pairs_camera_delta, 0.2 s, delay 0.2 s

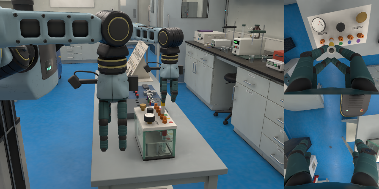R -62 78 587, 0 95 32, -6 -32 95, 112, tips 19 -66 131, 19 66 131, -19 66 131, -19 -66 131. L 96 13 974, -1 95 32, -1 -32 95, 9, tips 19 12 131, 19 -13 131, -19 -9 129, -19 6 129. Base. Camera 540, 0 -95 -32

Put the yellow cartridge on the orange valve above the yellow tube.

R: position x=+0 y=+0 z=+0 rotation rx=-0.1 ry=+0.0 rz=-0.1 | L: position x=+0 y=+1 z=+0 grip=+8 thumb thumb_x=+0 thumb_y=+5 thumb_z=+1 index index_x=+0 index_y=-4 index_z=+0 middle middle_x=+0 middle_y=-4 middle_z=+1 ring ring_x=+0 ring_y=+4 ring_z=+1
